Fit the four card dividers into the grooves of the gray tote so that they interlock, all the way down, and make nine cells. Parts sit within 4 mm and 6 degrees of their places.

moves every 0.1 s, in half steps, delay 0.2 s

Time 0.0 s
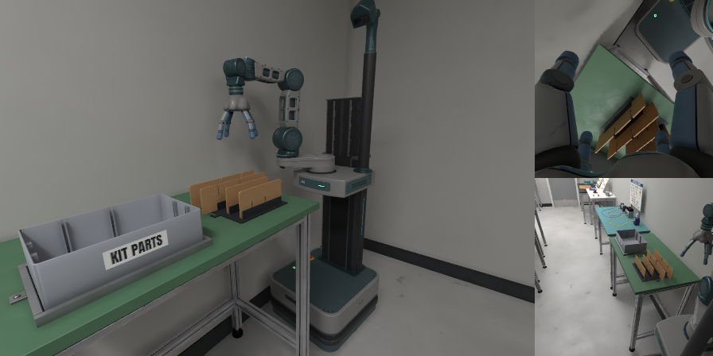C514 R471523525500600500566500425160t500407658i593500658m500593658r407500658e530466562

hold
B500500504
B500500516
B500500533
B500500547
R503498497 B500500558
B500500565
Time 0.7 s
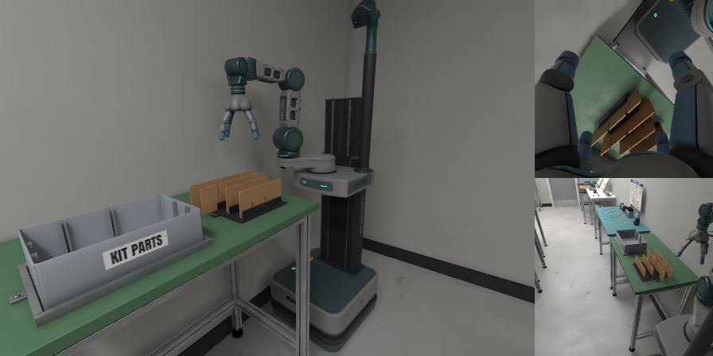C514 R474523518500600500571500429160t500407658i593500658m500593658r407500658e531466560

B500500568
R499500498 B500500567
B500500564
R500500500 B500500556
B500500545
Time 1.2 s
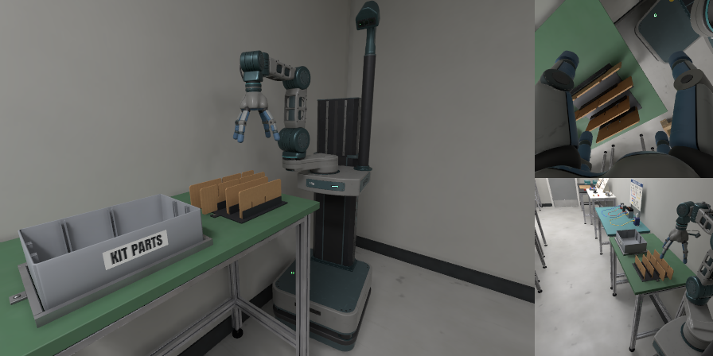C514 R492523493500600500586500449160t500407658i593500658m500593658r407500658e536466548

B500500531
R498500501 B500500515
R497500503 B500500504
B502500503
B504500506
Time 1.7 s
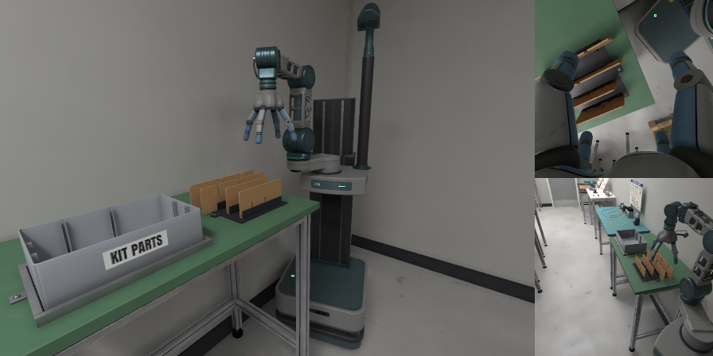C514 R503523483500600500592500461160t500407658i593500658m500593658r407500658e540466542

R500502497 B505500510
B506500513
B507500515
B507500516
B507500516
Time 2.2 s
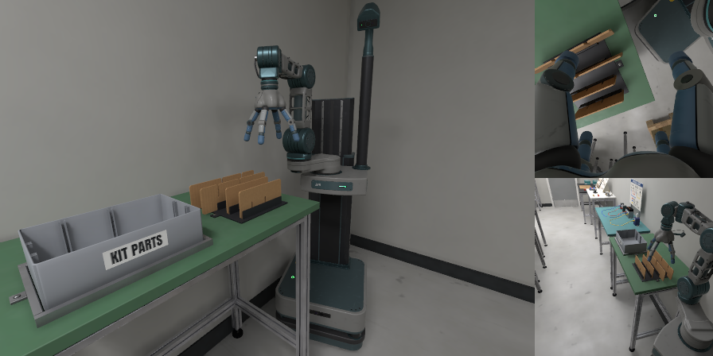C514 R505523478500600500593500464160t500407658i593500658m500593658r407500658e540466539

B506500514
B505500512
B505500509
B503500506
hold
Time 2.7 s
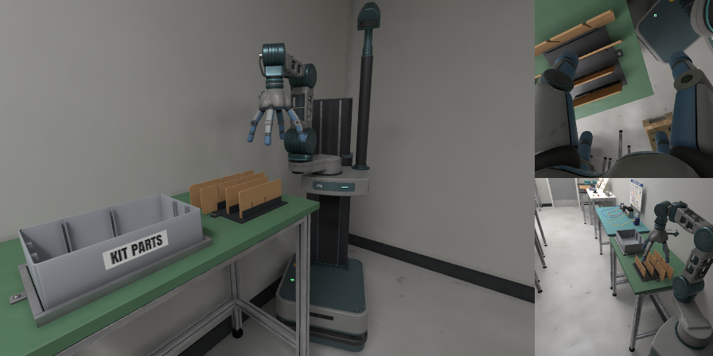C514 R509523471500600500595500469160t500407658i593500658m500593658r407500658e540466534

hold
hold
hold
hold
hold
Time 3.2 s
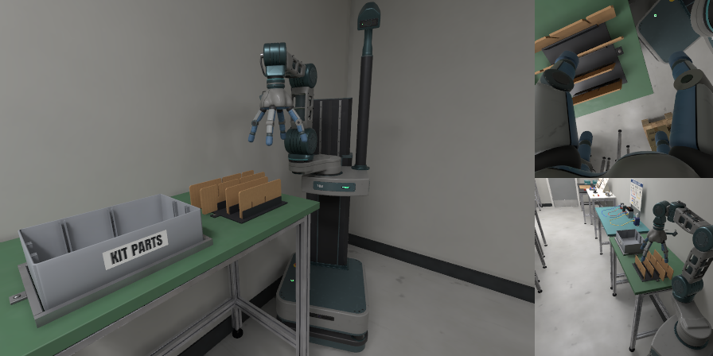C514 R509523470500600500595500470160t500407658i593500658m500593658r407500658e540466533

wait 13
B500500497
B500500488
B500500474
R498500501 B500500459
B500500448
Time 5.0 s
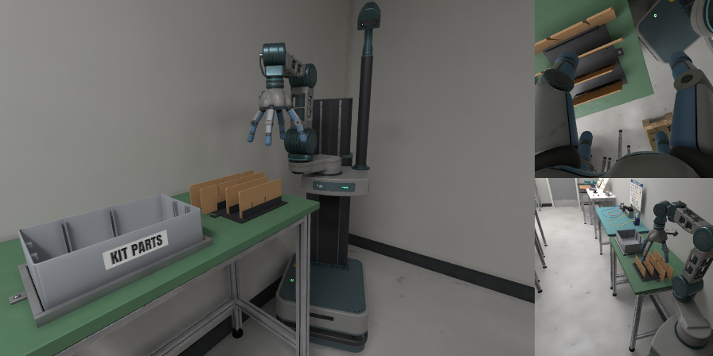C514 R508523471500600500595500468160t500407658i593500658m500593658r407500658e540466533

B500500439
R498502501 B500500433
B500500429
R498500501 B500500429
B500500431
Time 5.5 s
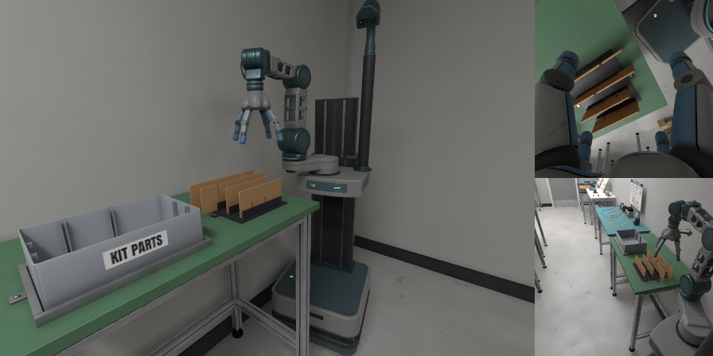C514 R489523487500600500586500450160t500407658i593500658m500593658r407500658e534466541

B500500436
B500500444
B500500456
B500500468
R502498499 B500500482
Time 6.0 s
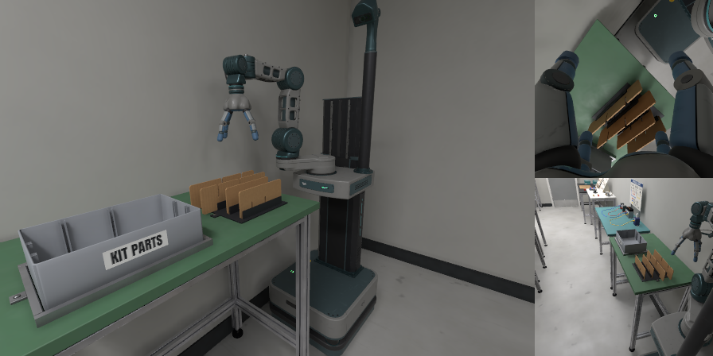C514 R472523512500600500571500429160t500407658i593500658m500593658r407500658e529466553

B497500495
R502498496 B488500502
B473500505
B459500506
R504498505 B451500508
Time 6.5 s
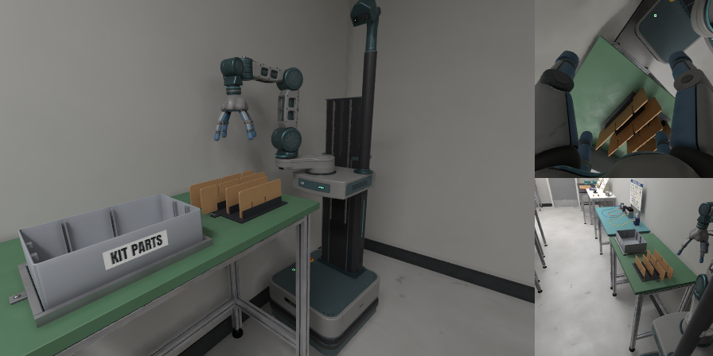C514 R470523520500600500566500425160t500407658i593500658m500593658r407500658e530466557

B447499508
B449499508
B456500505
B468500502
B483500502
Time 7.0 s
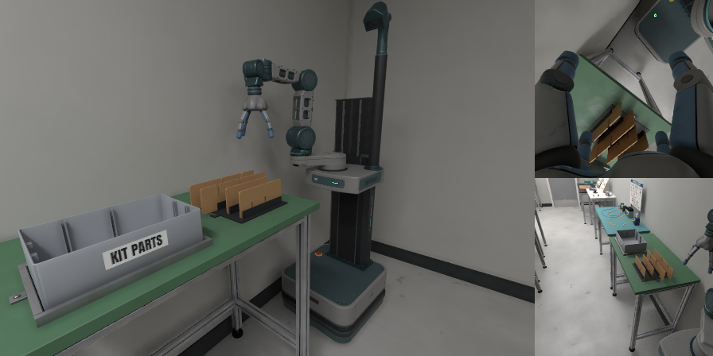C514 R492523535500600500568500427160t500407658i593500658m500593658r407500658e550466574

B496500503
B502500507
B504500514
B505500522
B507500530
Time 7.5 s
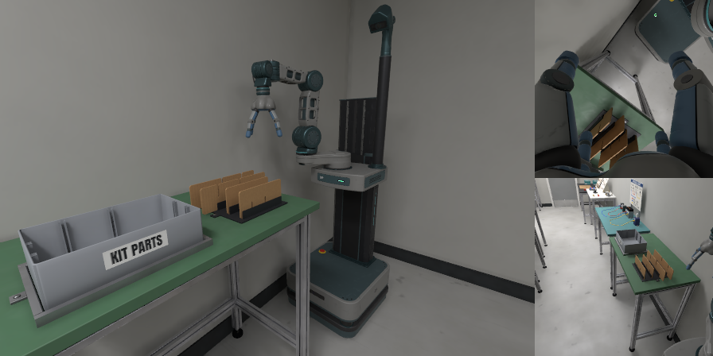C514 R498523539500600500569500428160t500407658i593500658m500593658r407500658e556466579

R500500497 B509500536
B510500541
B511500547
B512501553
B513501559
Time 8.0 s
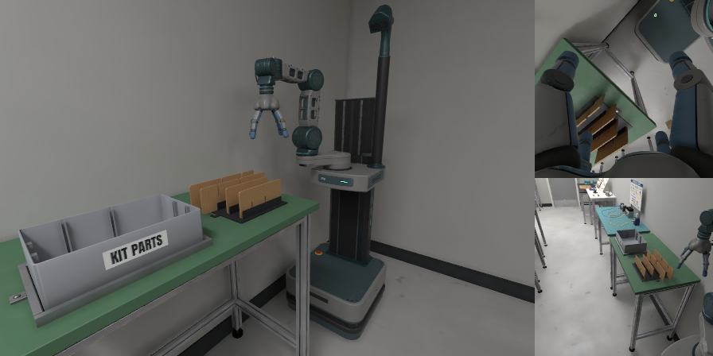C514 R503523524500600500577500437160t500407658i593500658m500593658r407500658e555466570

B515501562
B516501566
B517501571
B517501575
R502500499 B518501577
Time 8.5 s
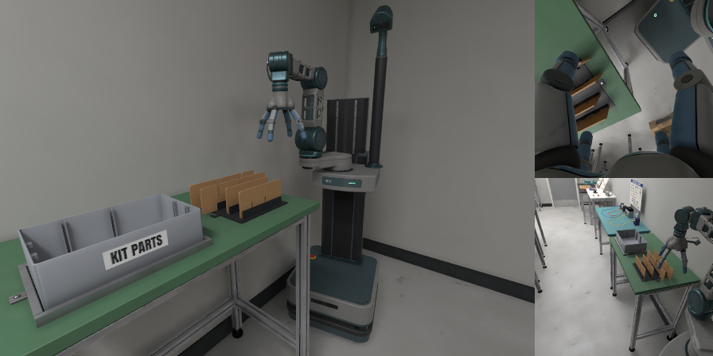C514 R516523496500600500590500456160t500407658i593500658m500593658r407500658e556466554

B519501579
B519501581
B519502583
R501498502 B519502583
B519502581
